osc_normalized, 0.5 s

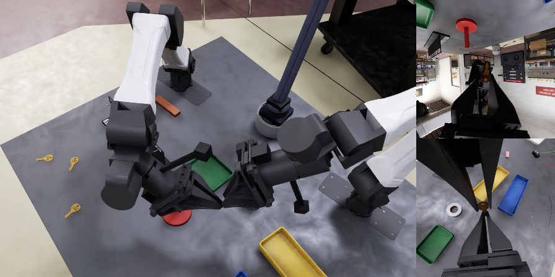R 353 96 155, -28 72 -64, 81 53 24, 5. L 338 111 169, 60 -64 -47, 79 57 24, 21. Camera 615 300 789, -46 -40 -79, -67 74 1

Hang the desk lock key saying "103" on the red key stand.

[-0.002, -0.001, -0.013, -0.005, 0.009, -0.005, 0.40, 0.000, 0.000, 0.000, 0.000, 0.000, 0.000, 0.55]
